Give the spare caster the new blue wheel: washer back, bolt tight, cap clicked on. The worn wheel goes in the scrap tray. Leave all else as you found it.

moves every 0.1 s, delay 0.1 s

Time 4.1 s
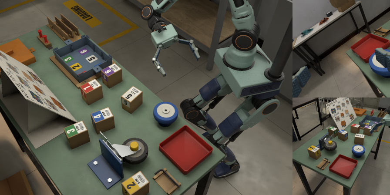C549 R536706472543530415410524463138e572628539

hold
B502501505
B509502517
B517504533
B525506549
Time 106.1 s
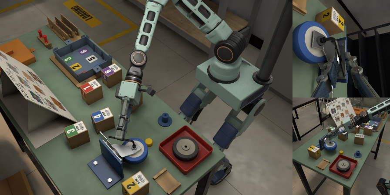C549 R479725405480546413484411457018e524658540

hold
R499501500501499499500
R498501499502499497500
R498501498503499496500
R499501499503499496500
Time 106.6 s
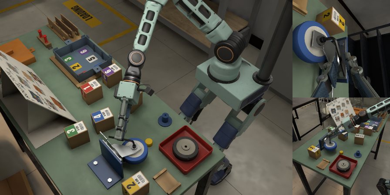C549 R478726405482548414482413455018e524657539

hold
hold
hold
R499500500500500500482
hold
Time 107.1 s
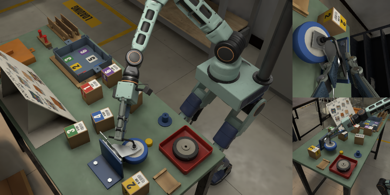C549 R478726404484550415480414453018e525654536

hold
hold
R500500500
hold
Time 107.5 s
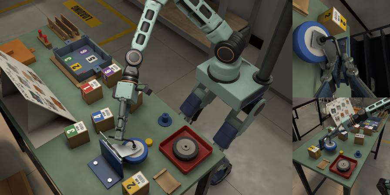C549 R478726404484550415480414453005e525654536

R500499500
R500493500
R500487500
R503487498502498504500
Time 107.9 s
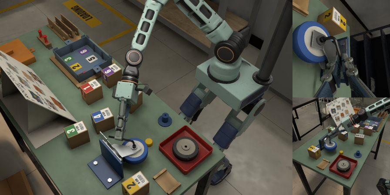C549 R478725404484550415480414453005e525654536

R508492494505494510500
R517495490509489518500
R523497487513486525500
R530498482516482531500
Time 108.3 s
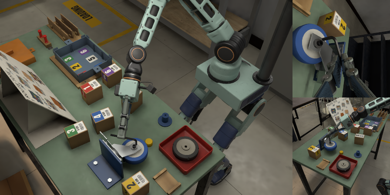C549 R481721402484554417497416446005e530646531

R535498479519479536500
R536498479521476536500
R537498479522474535500
R534498481521474531500
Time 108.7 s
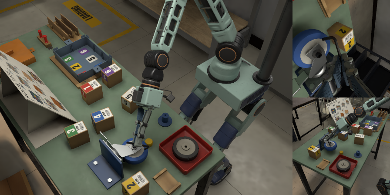C549 R496720393477565428554447435005e546630512

R531497482520476528500e539484464
R529504483521474526500
R526516485523471525500
R524527486525467525500
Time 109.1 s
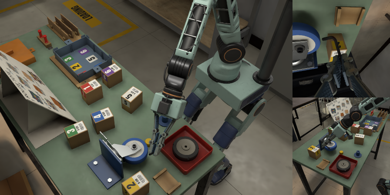C549 R510720385472575440590499456005e562623496

R523534487526465525500
R520535488525466523500
R518533490524468521500
R516528491520473518500
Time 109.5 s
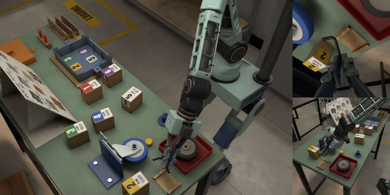C549 R520733380468584457591541512005e560626481

R513522493516478514500e493512477
R509518495511485510500e493510483
R505516498506492505500
R503514499502497502500
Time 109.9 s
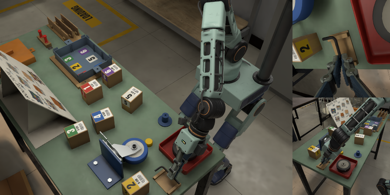C549 R525744376462586467569550552005e556632470

R501512500
R500508500500499500500
hold
R500500500500500500500
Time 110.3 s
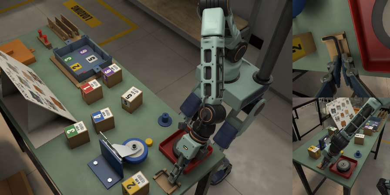C549 R525749376461586467566551555005e555634467

hold
hold
R500500500500500500510
R500500500500500500508
hold
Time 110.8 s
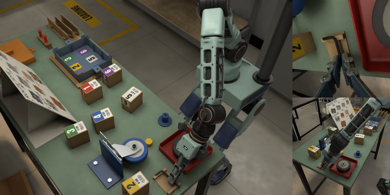C549 R525749376461586467566551555010e555634467

hold
R501498501
R503493503
R505490504
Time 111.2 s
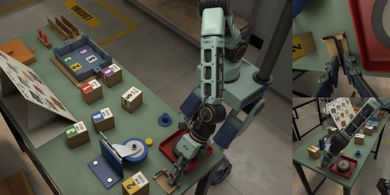C549 R526748376461586467566551555014e556634467

R505489504
R504492503
hold
hold
